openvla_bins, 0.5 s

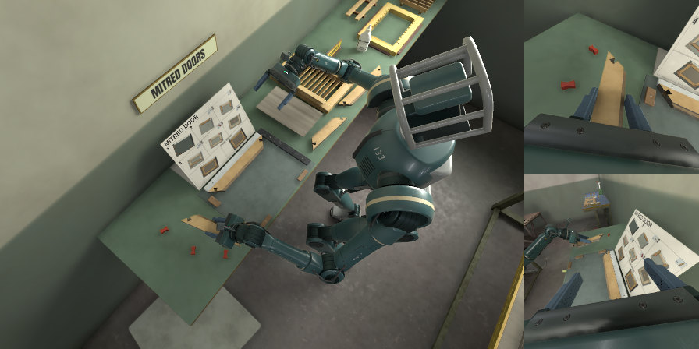R 24 -292 1112, -65 76 5, -73 -65 22, 110. L -182 193 1087, -75 -3 66, 39 -83 41, 48. Base. Camera 1131, 1 -44 -90

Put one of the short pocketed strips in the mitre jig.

128 128 128 128 128 128 255 128 128 128 128 128 128 89 121 117 134
